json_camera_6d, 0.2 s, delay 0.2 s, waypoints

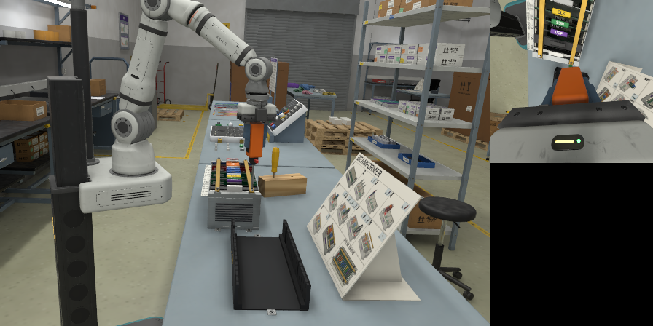R 31 -61 1261, -5 96 26, 94 -5 35, 42. Base. Camera 549, 5 -97 -26
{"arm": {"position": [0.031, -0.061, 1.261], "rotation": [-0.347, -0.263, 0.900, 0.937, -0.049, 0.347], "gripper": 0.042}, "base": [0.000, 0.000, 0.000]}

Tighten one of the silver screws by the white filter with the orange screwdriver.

{"arm": {"position": [0.031, -0.053, 1.263], "rotation": [-0.355, -0.261, 0.898, 0.933, -0.044, 0.357], "gripper": 0.032}, "base": [0.001, 0.000, 0.000]}
